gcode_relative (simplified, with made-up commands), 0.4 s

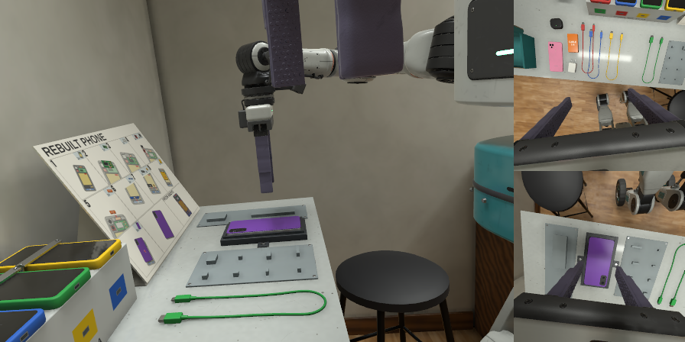R 366 -428 120, 1 0 -100, 23 97 0, 73. L 421 126 326, 0 0 -100, 0 -100 0, 128. Camera 494 344 313, -14 -97 -21, -98 16 -11

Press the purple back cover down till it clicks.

T1 G91 G1 X-5.8 Y1.2 Z4.4 A0.1 B0.3 C0.0 S128.0
T2 G91 G1 X0.1 Y0.1 Z0.0
